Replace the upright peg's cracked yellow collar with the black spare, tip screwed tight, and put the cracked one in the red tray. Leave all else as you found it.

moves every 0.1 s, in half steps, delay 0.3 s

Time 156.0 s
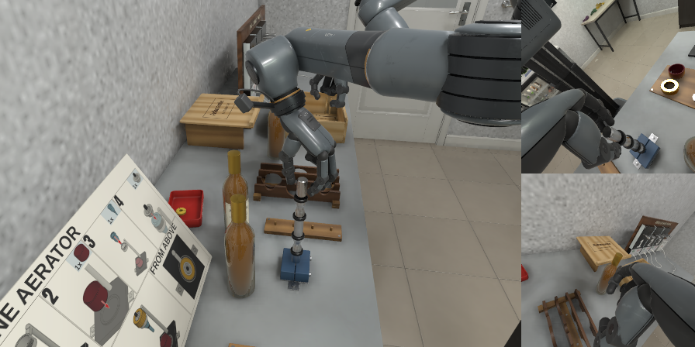C533 R540589468478597487454501589023t517519608i526574609m506544575r487540566e634501486 L520597391490599502408489538031t517477623i526429624m506430624r487458561e556528336

L501500502501396504500e488478409
L501500502499396504500
L500498500499394504500e500456423
L500498500499396504500
L501498502499404503500e508432465
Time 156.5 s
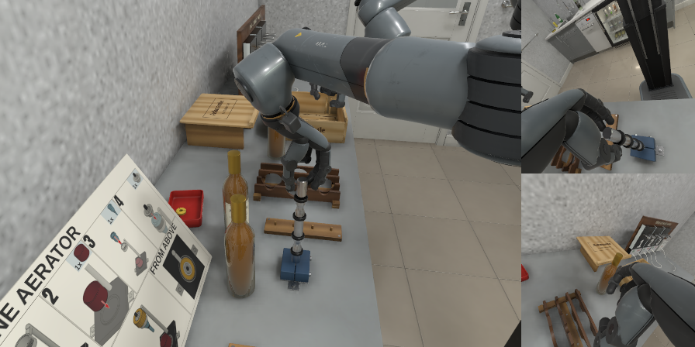C533 R540589468478597487454501589023t517519608i526574609m506544575r487540566e634501486 L520597391489599491419486443033t517478623i526428625m506429624r487459566e551526314

L501500502499410503500e513410495
L500500500501418502500
L500500500501428502500e519420527
L500500500500434500500e522424543
L499498498502434499500e519444535
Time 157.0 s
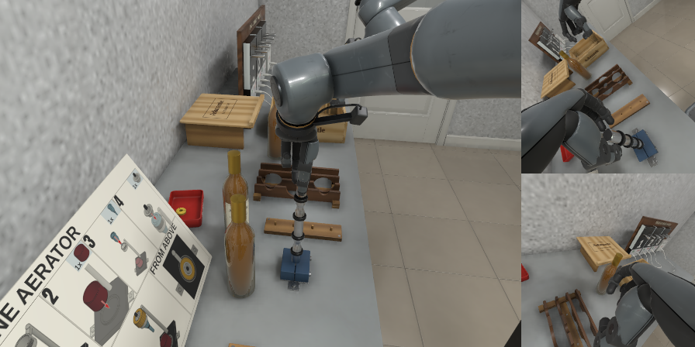C533 R540589468478597487454501589023t517519608i526574609m506544575r487540566e634501486 L520597391500598482500482402033t517478623i526428625m506429624r487459566e553509303

L499500498502434499500e505488502
L500500500500434500500e489530476
L497500499500426500500
L495500498503410501500
L498500501501400502500
